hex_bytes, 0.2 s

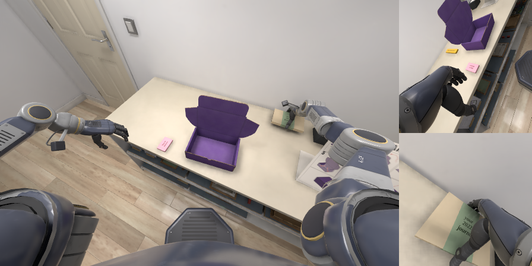R 546 620 556, 1 100 2, 44 -2 90, 96, tips 15 -32 110, 21 112 121, 4 113 121, -12 110 120, -28 106 101. L -363 490 305, 0 100 0, -87 0 -50, 68, tips 15 -5 124, 21 -88 125, 4 -88 125, -12 -89 122, -27 -91 109. Base. Head 0 54. Camera 654, 0 81 59, 100 0 0

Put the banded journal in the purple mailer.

8057FE7FA8008008000007FF8398298017C78268007C28268007D081F7FE7CE8268008008008008008004AE800800800800800800800800800800800800800800800800800800800800
